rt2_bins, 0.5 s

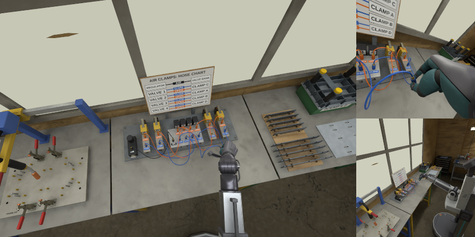R 763 -184 199, 22 8 -97, 70 -71 10, 0, tips 12 38 122, 16 61 122, 7 32 70, -8 29 64, -17 31 56. Base. Camera 496 102 1165, 47 -7 -88, -19 -98 -2

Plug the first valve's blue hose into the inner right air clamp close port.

0 201 117 126 185 87 103 255 128 130 127 128 126 128 128 128 128 128 128 128 128 128 128 128 128 128
